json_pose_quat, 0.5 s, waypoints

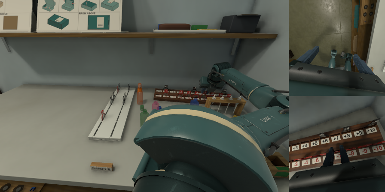R -10 -837 66, 14 -55 -82, -97 -24 0, 19. L 520 169 247, 0 0 -100, 0 -100 0, 110. Base. Head -67 29. Camera 65 -83 404, 34 -80 -49, -92 -39 0
{"right": {"position": [-0.010, -0.837, 0.066], "rotation": [0.183, 0.751, -0.589, 0.237], "gripper": 0.019}, "left": {"position": [0.520, 0.169, 0.247], "rotation": [0.000, 1.000, 0.001, 0.000], "gripper": 0.110}, "base": [0.000, 0.000, 0.000], "head": [-1.166, 0.509]}

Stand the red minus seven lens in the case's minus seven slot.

{"right": {"position": [-0.010, -0.837, 0.060], "rotation": [0.182, 0.753, -0.586, 0.237], "gripper": 0.016}, "head": [-1.158, 0.508]}
